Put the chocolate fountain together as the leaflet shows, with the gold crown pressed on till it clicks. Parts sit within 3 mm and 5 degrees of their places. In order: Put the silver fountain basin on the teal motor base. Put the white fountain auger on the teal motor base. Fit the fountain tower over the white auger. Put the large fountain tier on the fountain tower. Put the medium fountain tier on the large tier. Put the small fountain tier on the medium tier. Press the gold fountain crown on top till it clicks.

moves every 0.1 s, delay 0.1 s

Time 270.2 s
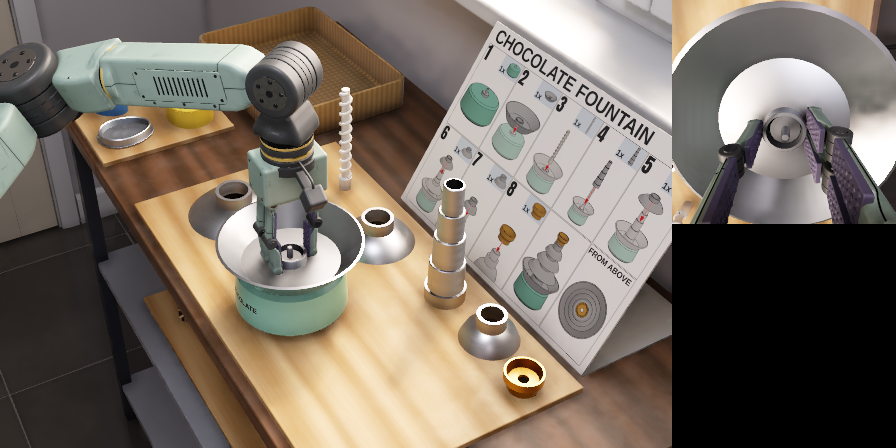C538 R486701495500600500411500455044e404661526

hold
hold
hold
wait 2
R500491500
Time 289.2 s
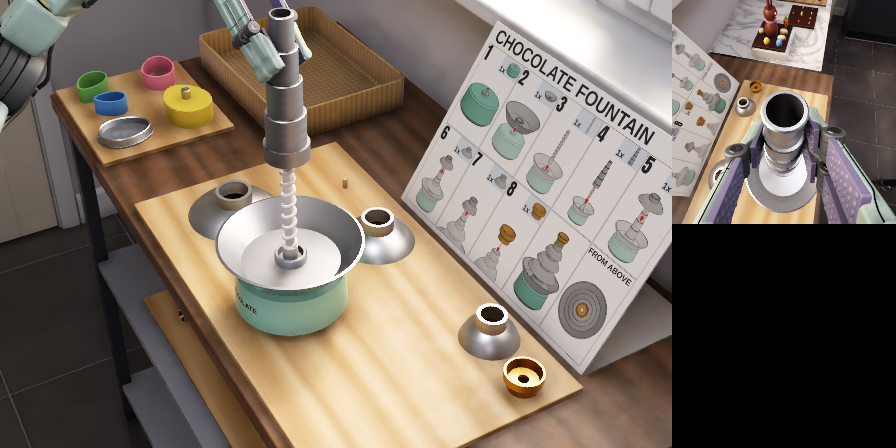C538 R486632494547570447425500433034e394654527

R500538501
R499540500
R499540500
R500539501
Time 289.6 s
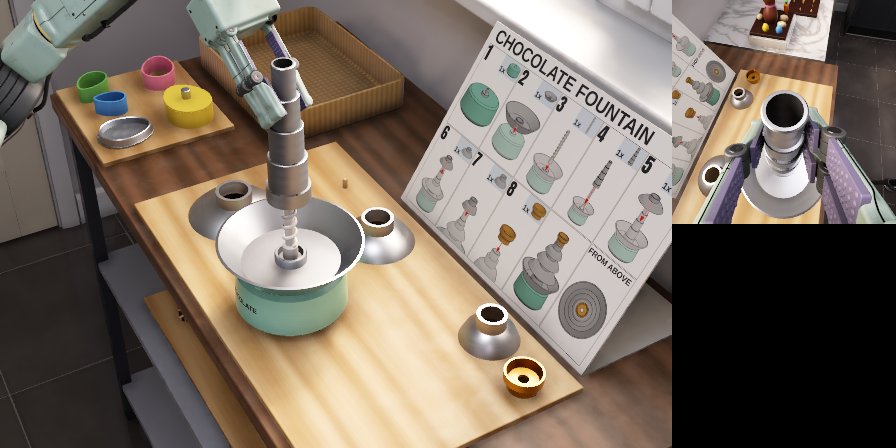C538 R486648495548570447426500433034e389665532

R500536500
R500529500
R499522500
R499517501
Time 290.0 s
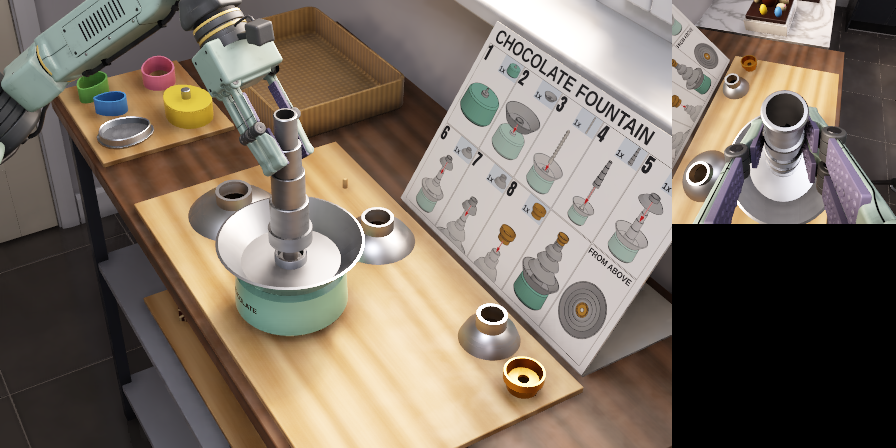C538 R486664495547570447425500433034e386676535

R500513500
R500510500
R500508500
hold
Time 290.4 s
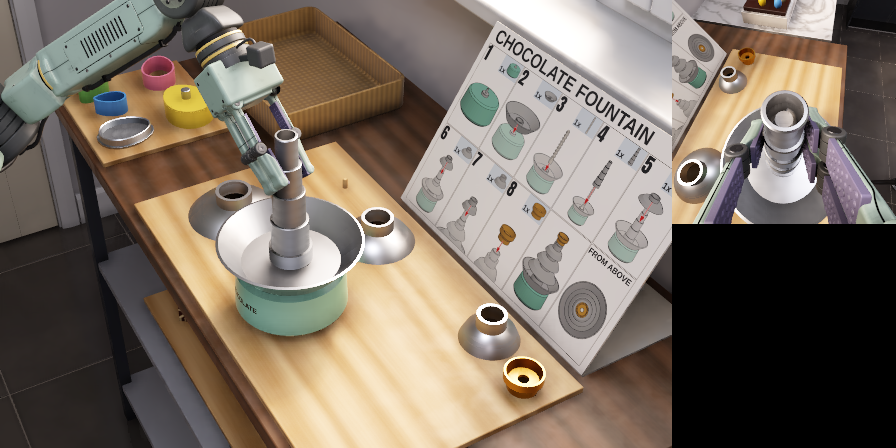C538 R486670495547570447425500433034e384680536

hold
hold
R500501500500500500521
hold
hold
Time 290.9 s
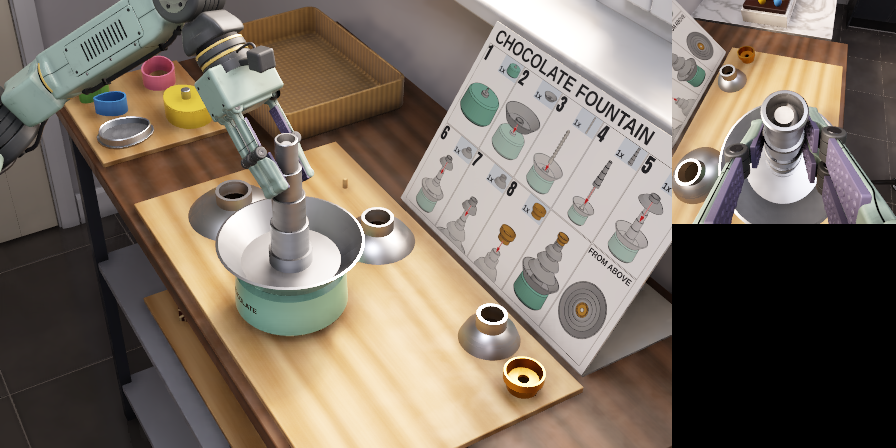C538 R486671495547570447425500433035e384681536

hold
hold
hold
hold
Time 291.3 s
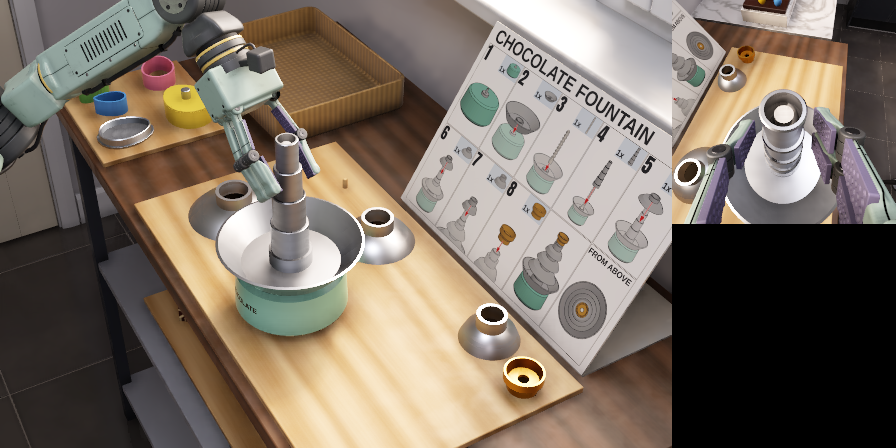C538 R486672495547570447425500433055e384681536

hold
R495493505500500500516
R490486512
R483478522
R477475530501498501500
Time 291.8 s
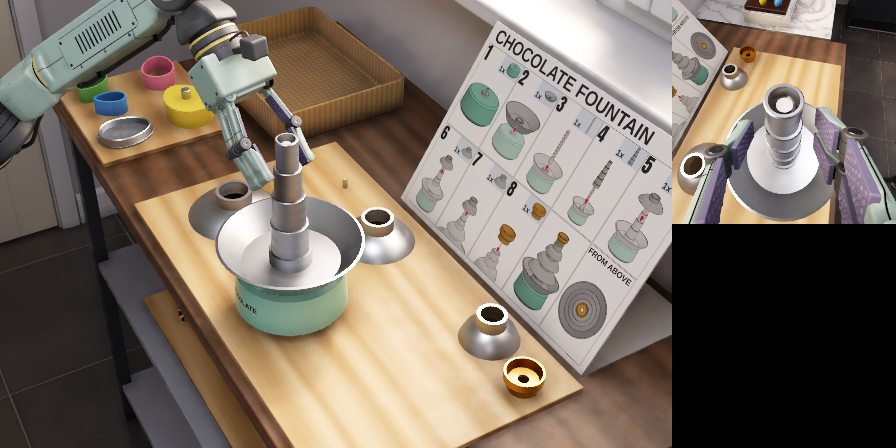C538 R483668498547570447425500433062e383680536

R474487538502494503500
R474503543504491504500
R478519543505488505500
R482530540505486506500
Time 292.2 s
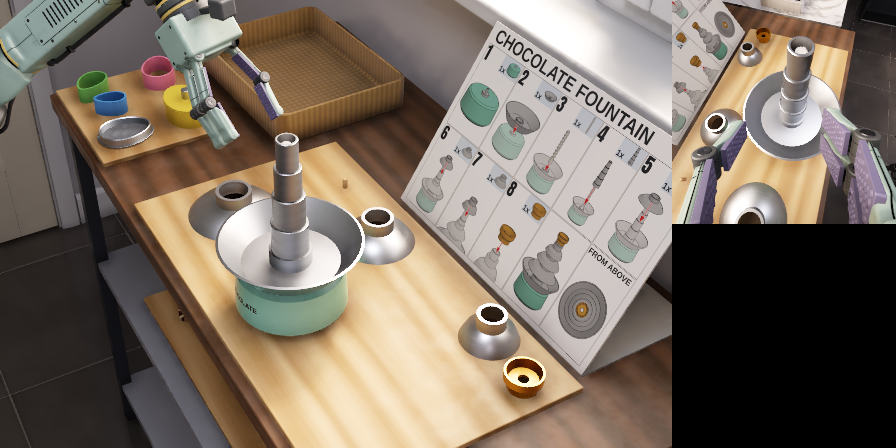C538 R472665515549574455433500426071e374676537

R485537537505485506500
R487541535505485507500
R489544531505485507500
R492544528504486507500e483513499
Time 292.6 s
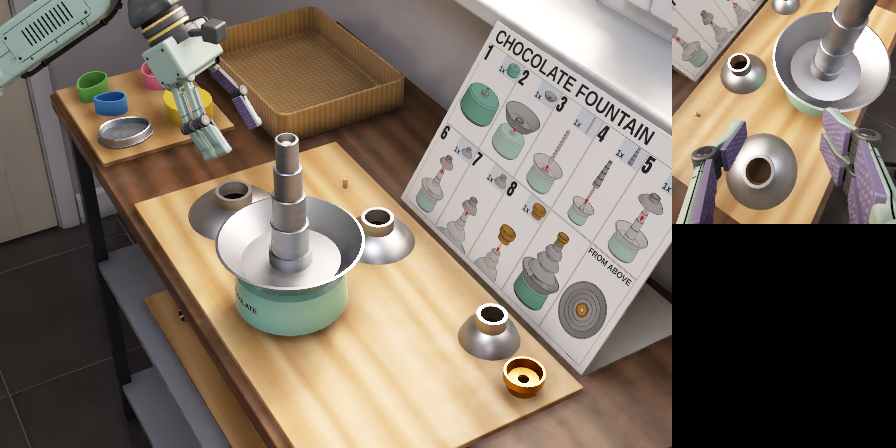C538 R466681531550582471451500413071e362680537

R494544525503487507500e487514499
R495542522503489506500e489513499
R497531516502493504500e493512500
R498521511501496502500e497510500
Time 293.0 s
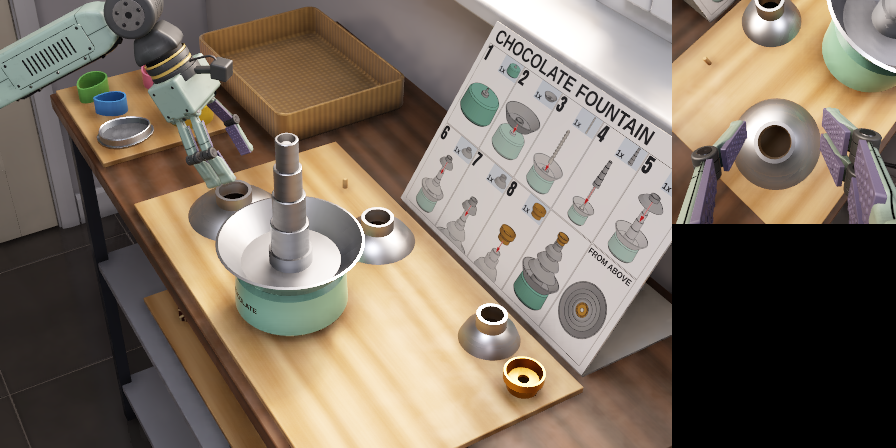C538 R463699541547587483466500406071e355686537

R499511506e498505501
R500504502e500502500
Re501499500
R500499499
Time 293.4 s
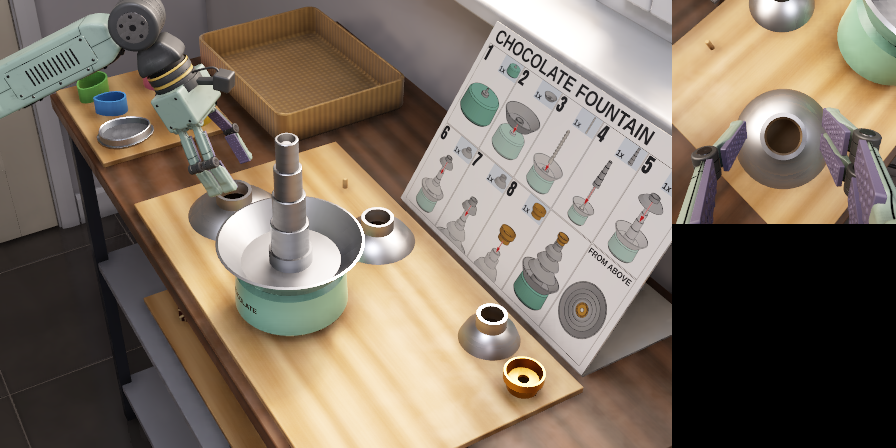C538 R463703543546587485469500405071e355689537

R500501500
R500506500
R499512501
R499514501
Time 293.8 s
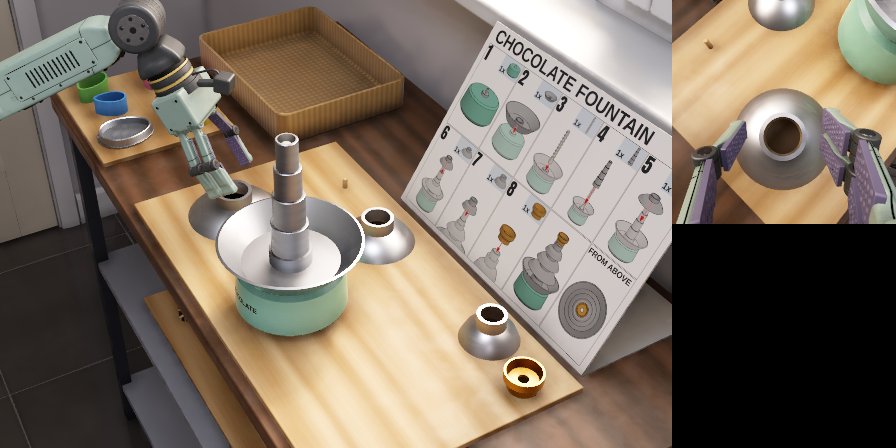C538 R463705543546587485469500405071e355689537

R500514501500500500491
R500511500
R500508500
hold
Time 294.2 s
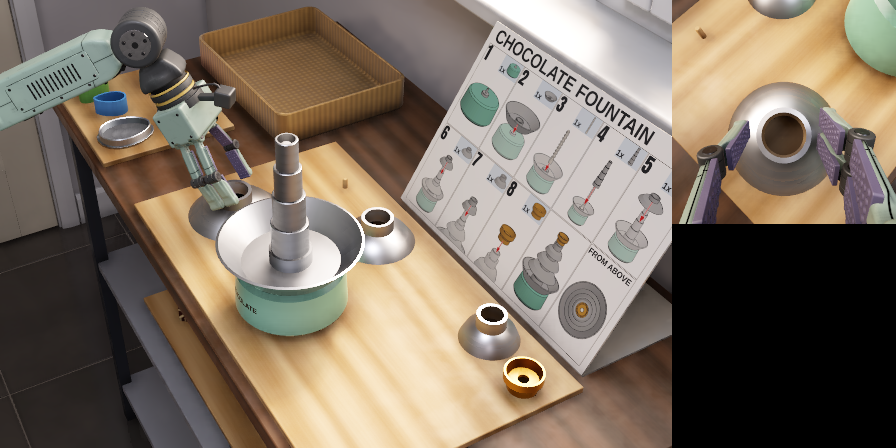C538 R463710543546587485469500405062e353693536

hold
R500500500500500500460
R500500500500500500460
R500500500500500500460
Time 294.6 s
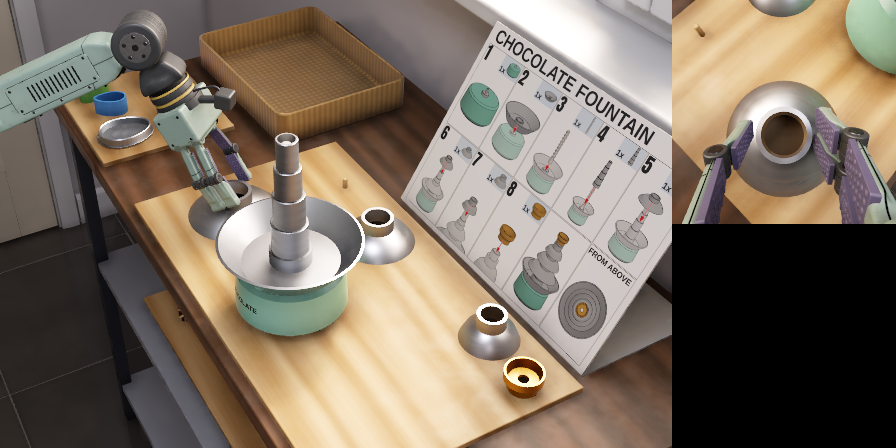C538 R463711543546587485468500405056e353693536

R500500500500500500460
R500500500500500500490
R500500500500500500490
R500500500500500500490
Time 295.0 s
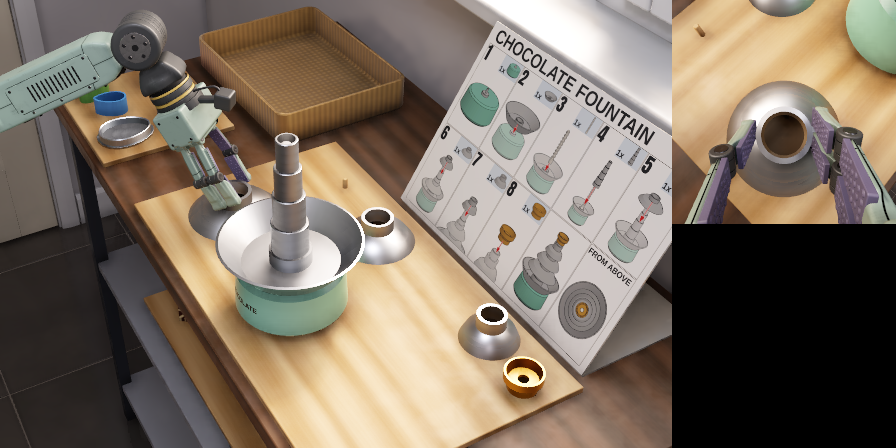C538 R463711543546587485469500405052e353693536

hold
hold
hold
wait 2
R500490499500501500500
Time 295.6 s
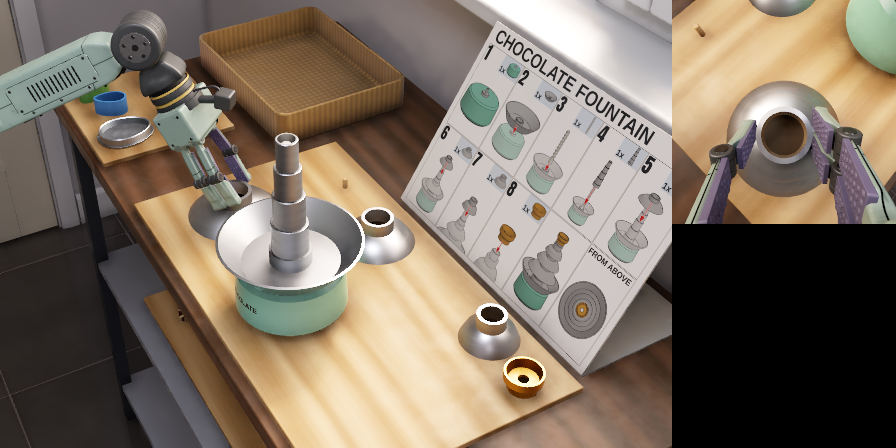C538 R463711543546587485469500405052e353693536

R500478499500503500500
R500462497500507500500
R500450496500511500500
R500445493500514500500
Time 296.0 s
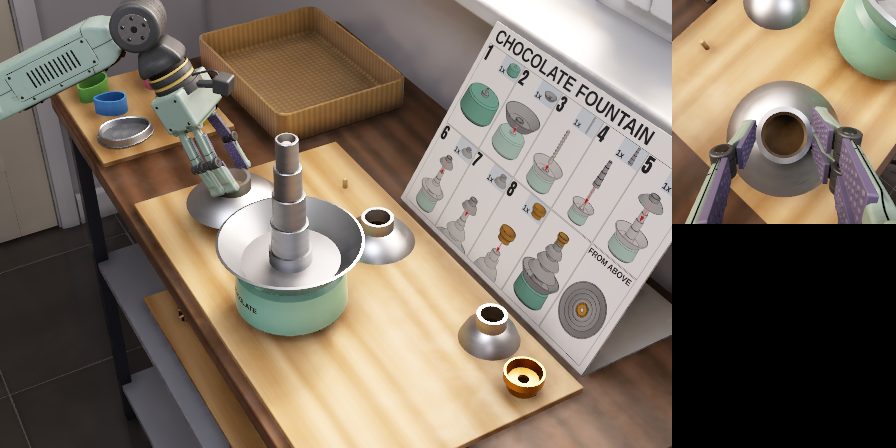C538 R463702543545587482464500407052e356688537

R500445490500516500500
R501445486500517500500
R501446483500518500500e521458493
R502448479500519500500e521456490
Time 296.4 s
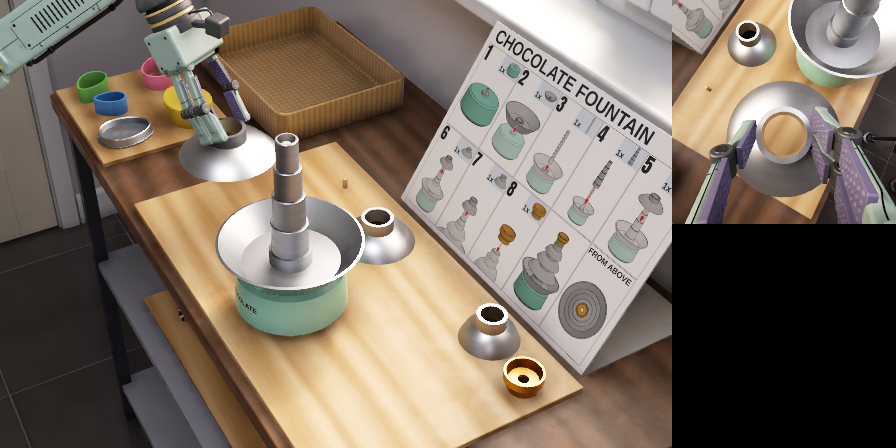C538 R463678539540587472443500418052e365674536

R504451477500519500500e522456487
R506454474500519500500e527464486
R508456470500519500500e532470485
R512460465500519500500
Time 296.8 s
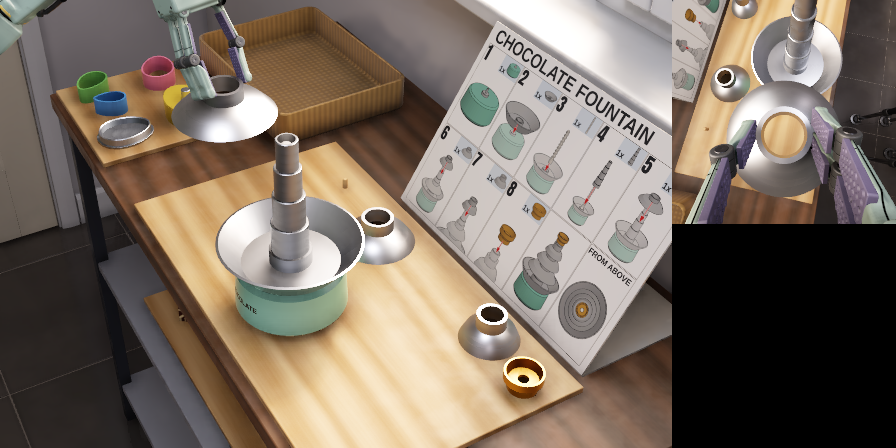C538 R464656529530587462422500437052e376656531

R517466460500519500500e537475480
R523477457500518500500e534477478
R529487456500516499500e534481479
R532499459500514499500e534492483
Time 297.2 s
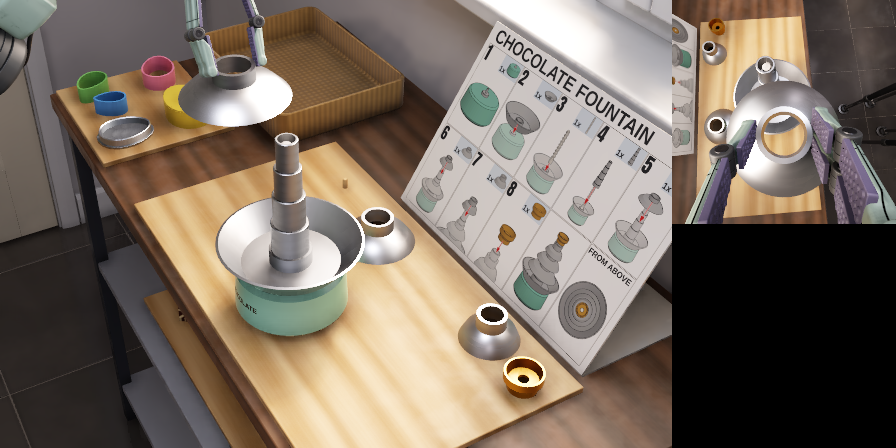C538 R471642512518588455408499461052e391645523

R532508465500512500500e534503486
R525510475500507500500
R517507484500504500500
R508502492500502499500
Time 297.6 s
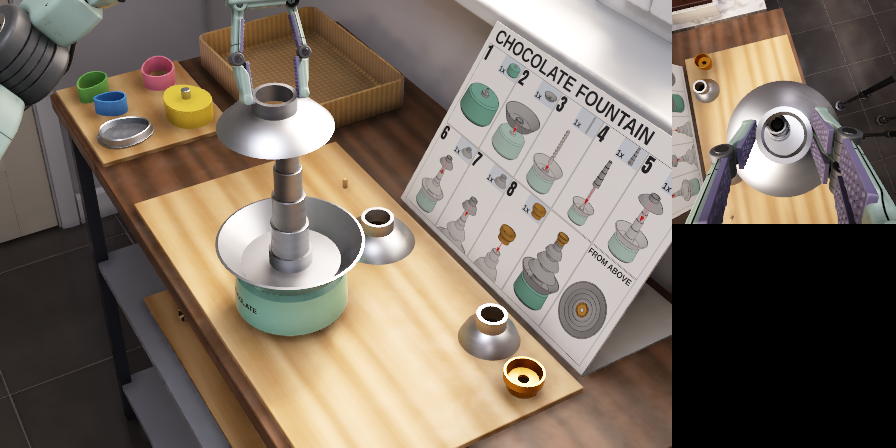C538 R484644497510588453402499478052e405644517

hold
hold
hold
hold
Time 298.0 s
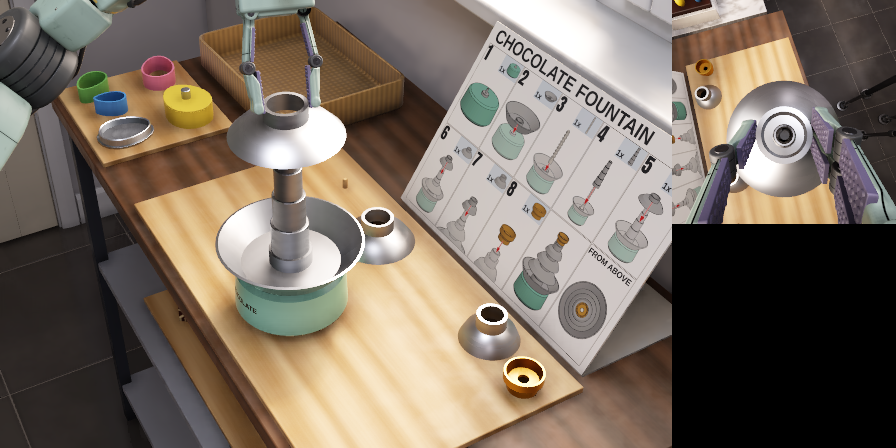C538 R486644495510588453402500480052e407644516

hold
R500506500
R500514500
R500526501
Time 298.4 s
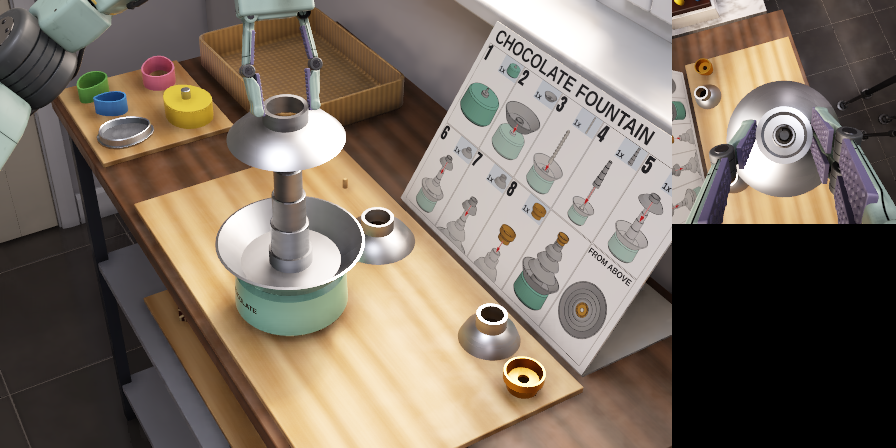C538 R486646495510588453402500480052e407644516

R500536501
R500541500
R500539500
R500532500
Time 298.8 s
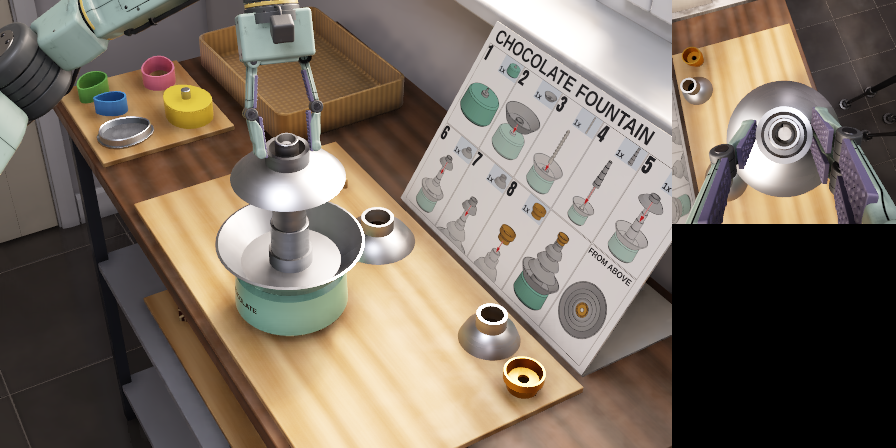C538 R486662495510588453402500480052e403653523

R500523501
R500516500
R500513500
R499512500
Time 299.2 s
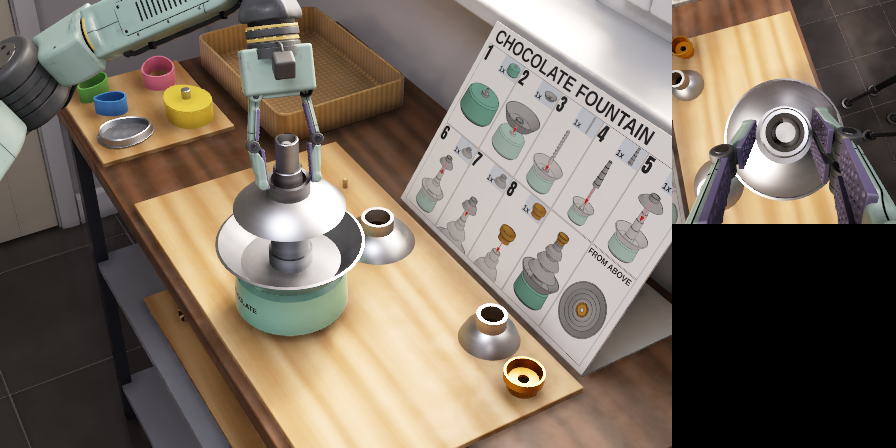C538 R486671495510587453402500480052e400659527

R500513500
R500515500
R500516500e494507504
R500514501e495505503
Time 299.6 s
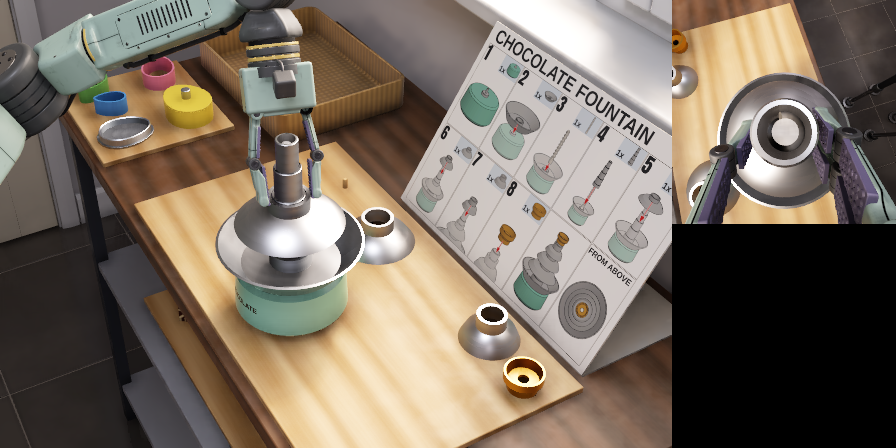C538 R486678495510588453402500480052e399663529

R500512500
R500507500
hold
hold
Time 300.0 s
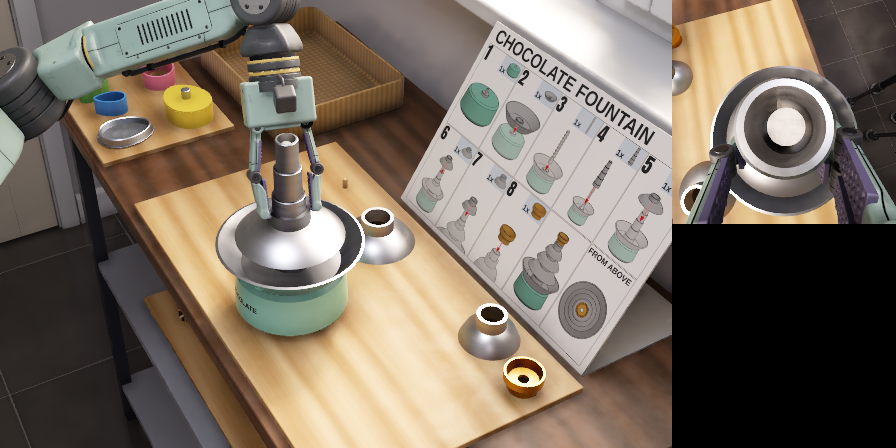C538 R486682495510587453402500480052e397665530

R500500500500500500515
hold
hold
hold
hold
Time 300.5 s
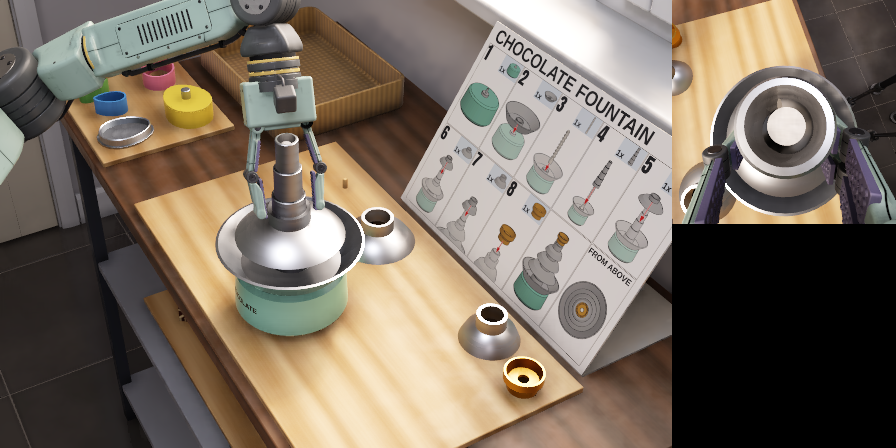C538 R486682495510587453402500480064e397665530

hold
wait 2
R499492504
R499484512
R502480526500499500500
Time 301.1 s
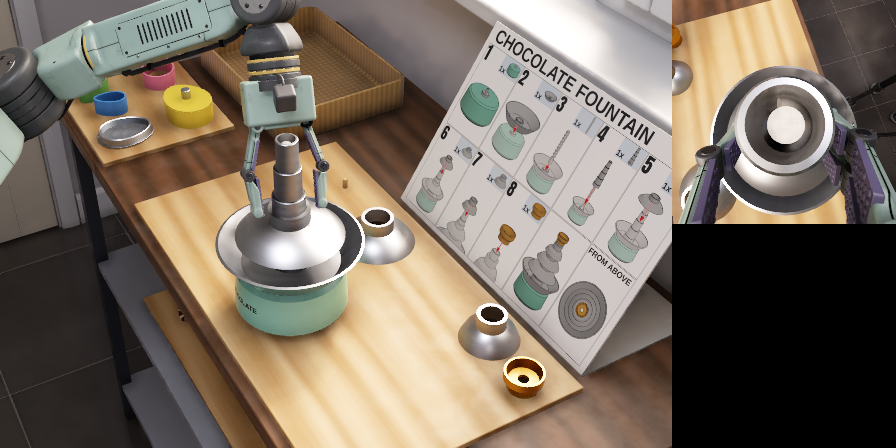C538 R486681496510587453402500480067e397664530

R507484539501497500497
R514496545502495501500
R521508544502494501500
R528521537503492501500
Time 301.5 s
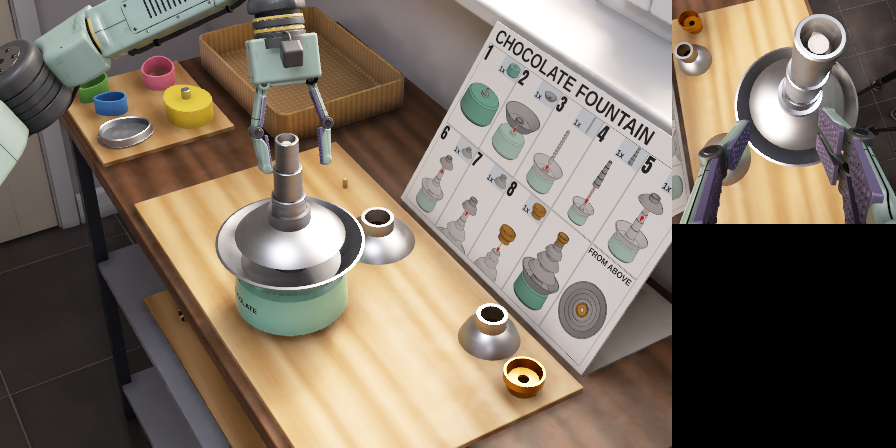C538 R489674511511588454403500476064e402660527

R533531530504491501500
R534537520504491500500
R535541513504491500500
R533541509503492501500
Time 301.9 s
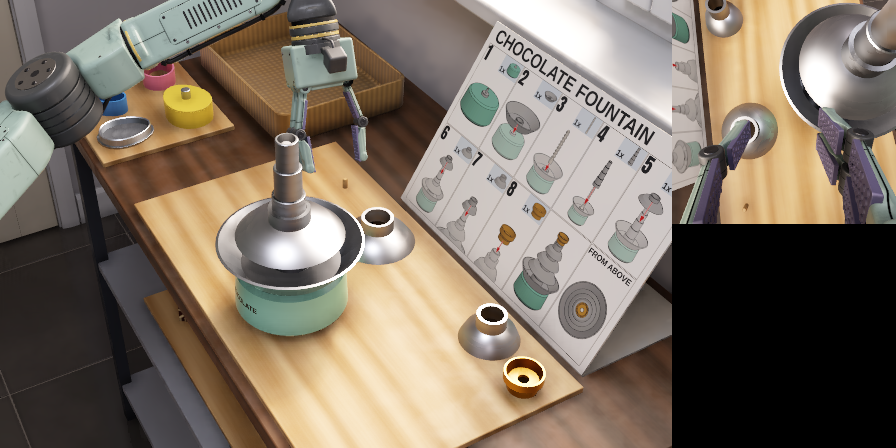C538 R502686523515590458406500465064e412664523

R529537507503493501500
R523530506502495500500
R514520504502497500500
R507510502
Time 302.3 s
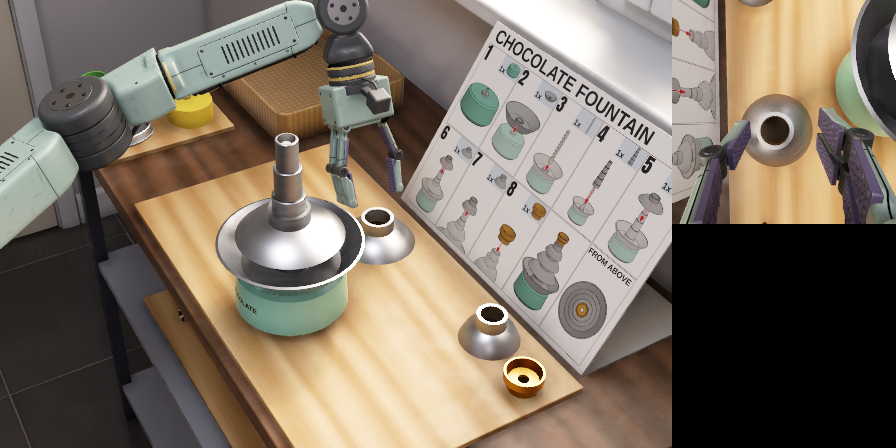C538 R514701527518591462410499456064e422670518

hold
hold
hold
R500506500
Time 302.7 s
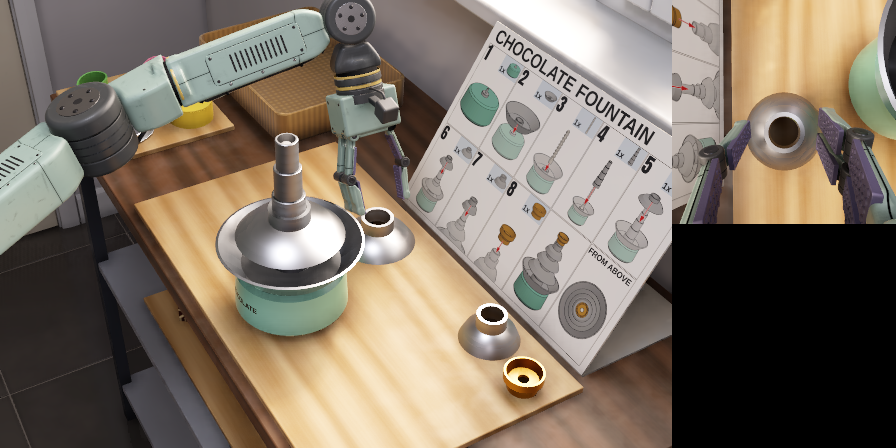C538 R515703527518592464411500455064e423670518

R499512500
R499516500
R500515500500500500491
R500511500
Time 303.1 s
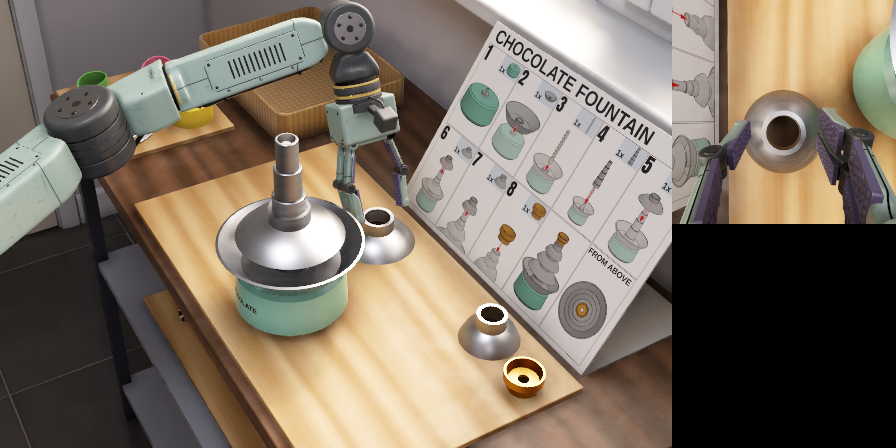C538 R515708527518592464411500455064e422673519

R500508500
hold
hold
R500500500500500499460
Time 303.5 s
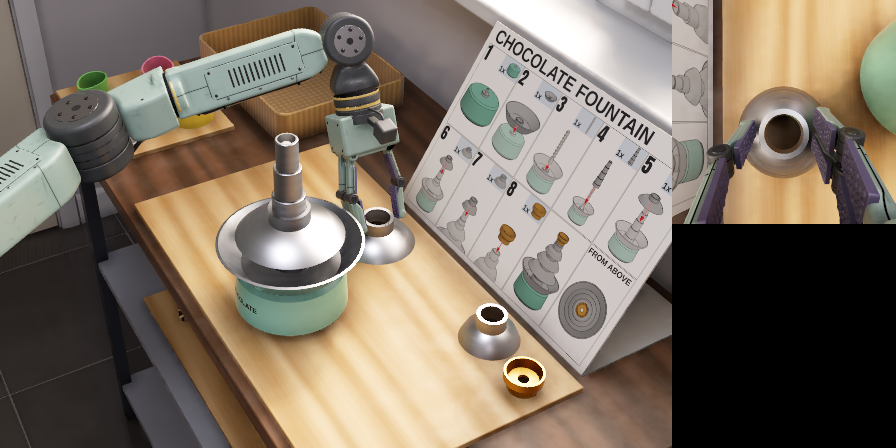C538 R515711527518592464411500455055e421675520

R500500500500500499460
R500500500500500500460
R500499500500500500460
R500499500500500500490
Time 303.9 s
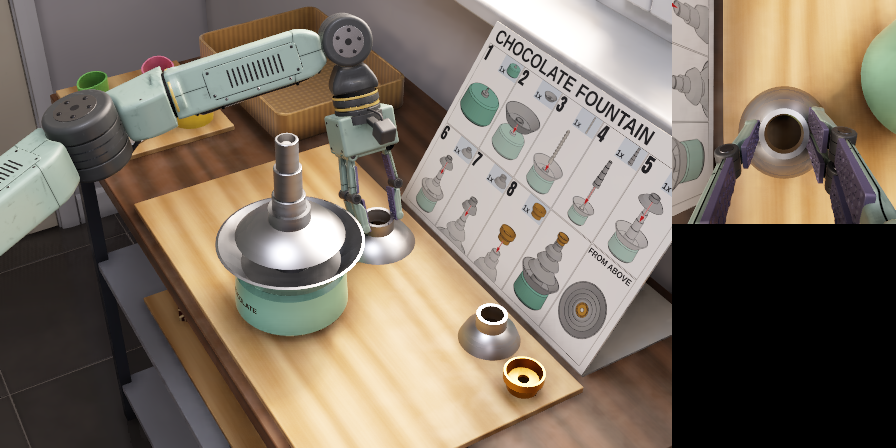C538 R515711527518591464411500455046e421675521

R500500500499500500490
R500500500500500500490
R500500500500500500500
hold
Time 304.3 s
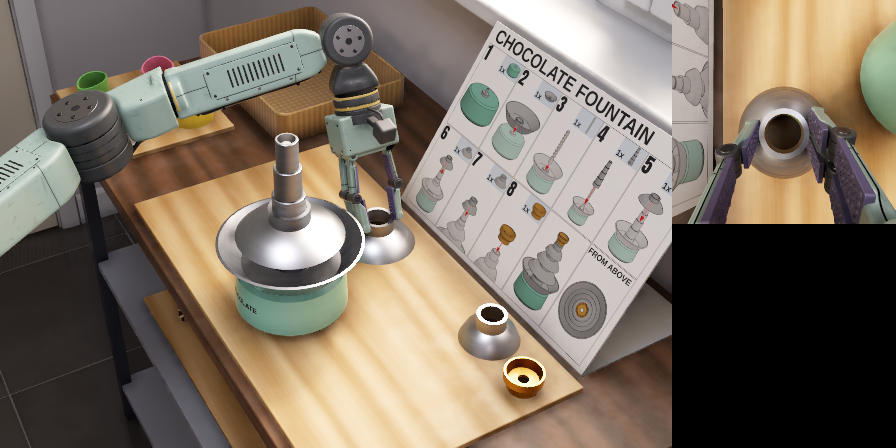C538 R515711527519591464411500455045e421675521

hold
R500490500
R500479500500498500500
R499464499500495500500
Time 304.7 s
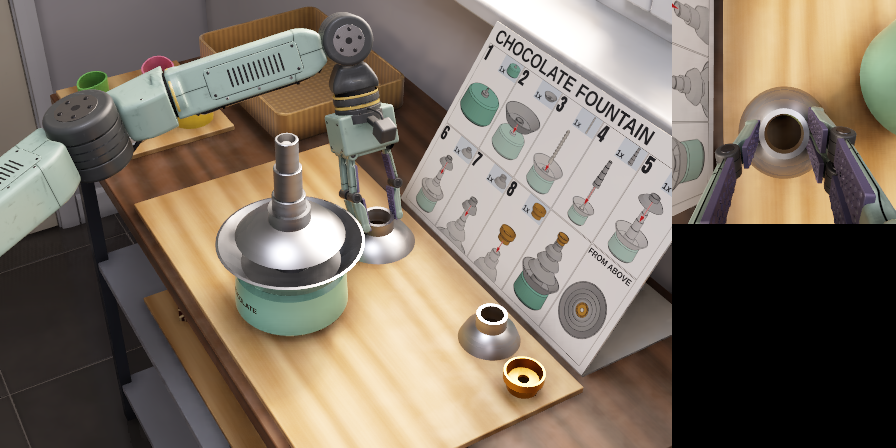C538 R515710527518591463411500455045e421674520

R498453499500493500500
R498447498500490500500
R497445497500487500500
R495447496500485500500
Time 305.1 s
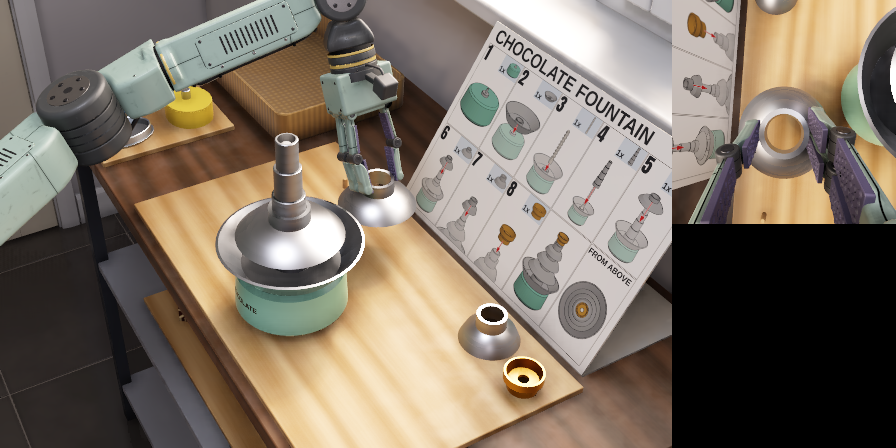C538 R515692527522591466416500446045e421665517

R493447495500484500500
R491447493500483500500
R490449490500483500500
R487452488500483500500
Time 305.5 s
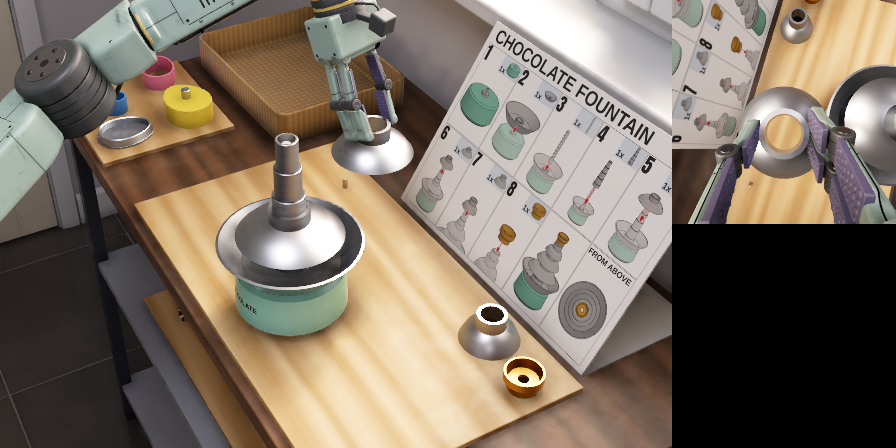C538 R512669525530591472431500428045e417652515

R483453485500483500500
R478457479499484500500
R474463474499485500500e475485505
R469474468500486500500e472495512
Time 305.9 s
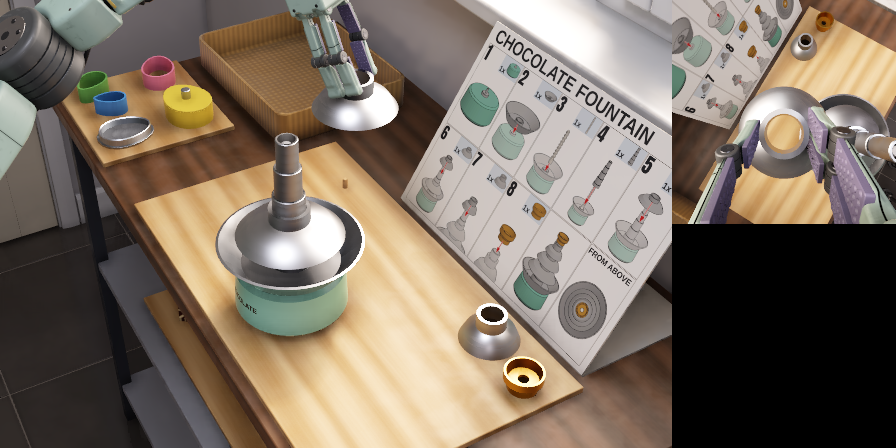C538 R505649518536591480451500413045e409641513

R467487464500488501500e472502515
R469500463499492501500e476508515
R473508466499496501500e479509513
R480510474
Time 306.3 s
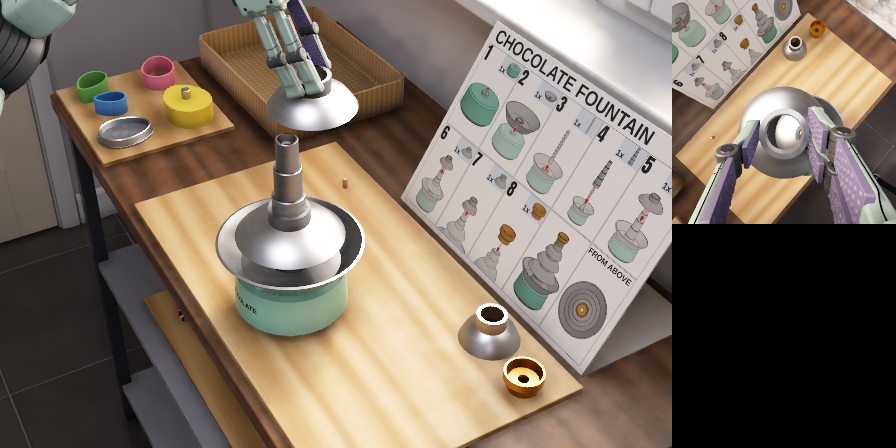C538 R492642503539591488467501405045e396641519

R486507481
R493504490
R498502497499500500500
hold
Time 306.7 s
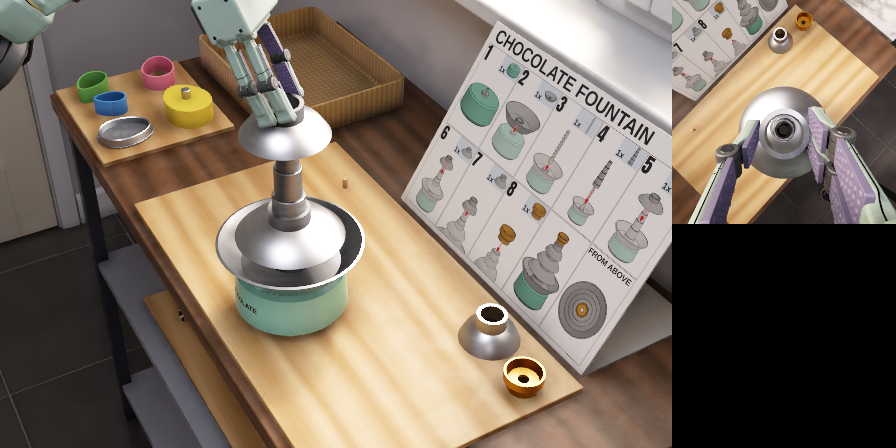C538 R485645494539591488469501405045e391642522

hold
R501506501
R502513501
R502523501
